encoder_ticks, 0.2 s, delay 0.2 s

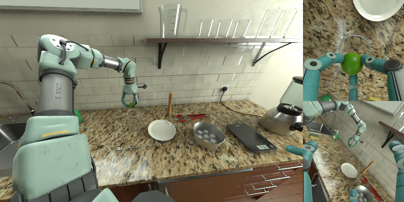R joints 53 33 0 123 -91 92 -127, 381 -112 403, 2 100 -7, 100 -2 1, 142, tips 0 -82 147, 71 41 147, -71 41 147. L joints -29 130 8 86 -74 82 -116, 455 503 200, 0 0 -100, -8 -100 1, 39, tips 0 24 146, 25 -15 146, -25 -15 145. Torso joints 407. Camera 96 57 556, 67 54 -51, 62 -78 0
2646,2421,2053,3442,1015,3095,607,142,0,-82,147,71,41,147,-71,41,147,1719,3533,2141,3030,1202,2987,729,39,0,24,146,25,-15,146,-25,-15,145,407

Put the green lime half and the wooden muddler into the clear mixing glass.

2646,2421,2052,3442,1015,3095,607,142,0,-82,147,71,41,147,-71,41,147,1708,3527,2144,3040,1200,2968,745,24,0,13,142,10,-8,140,-12,-7,140,407
